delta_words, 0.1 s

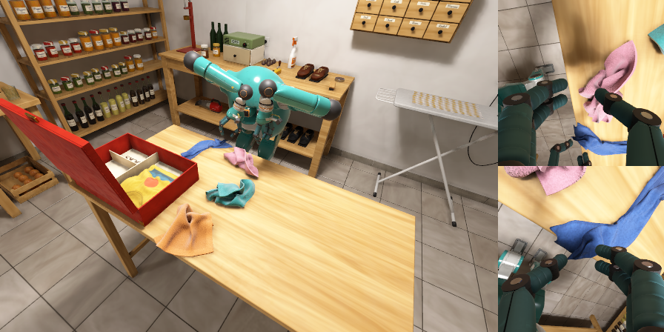R -81 645 1061, -36 93 -7, -91 -37 -17, 36, tips 0 -27 146, 12 26 146, -12 26 146. L 91 575 909, 0 100 1, -65 1 -76, 35, tips 0 27 145, 12 -25 147, -12 -26 147. Base. Camera 714, 3 63 78, 100 -5 0

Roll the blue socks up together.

R left 3 away 3 cw 1 tipright 2 close 8t500504500i500496500m500497500 L right 0 close 1t500500500i500500500m500500500 B500500500
